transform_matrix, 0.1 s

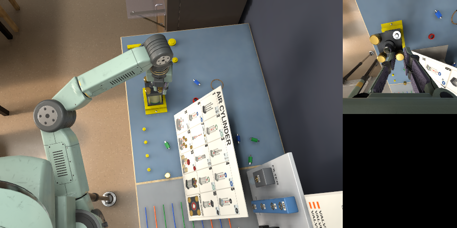R 506 458 1002, 0 -1 -100, 99 -17 0, 20. Base. Camera 466 32 1938, 7 32 -95, 99 -14 2
matrix: 0.170 0.985 0.001 0.506 0.985 -0.170 -0.010 0.458 -0.010 0.002 -1.000 1.002; gripper: 0.020
base: 0.000 0.000 0.000

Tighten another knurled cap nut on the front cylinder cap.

matrix: 0.646 0.763 0.004 0.506 0.763 -0.646 -0.006 0.458 -0.002 0.006 -1.000 1.003; gripper: 0.013
